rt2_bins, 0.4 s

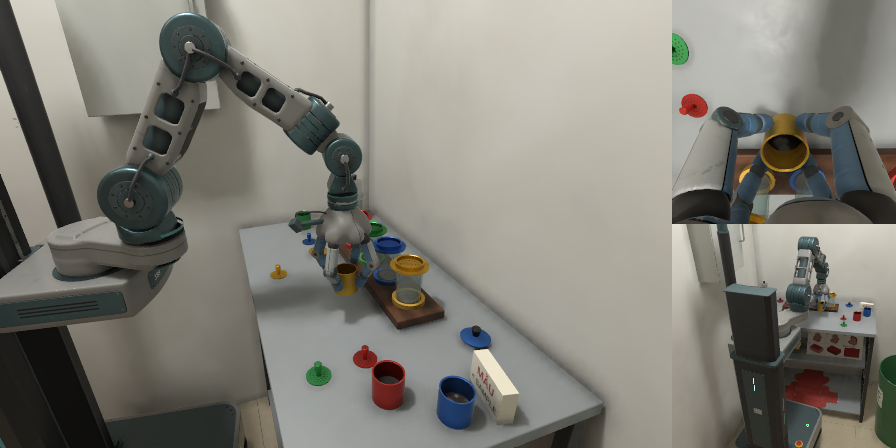R 571 -91 83, 0 0 -100, 59 81 0, 46, tips 0 -31 157, 32 0 157, 0 34 158, -33 0 157. Camera 453 -749 486, 14 91 -39, 99 -17 -3

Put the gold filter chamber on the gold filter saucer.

0 163 119 184 128 128 128 206 128 128 128 128 128 128 128 128 128 128 128 128
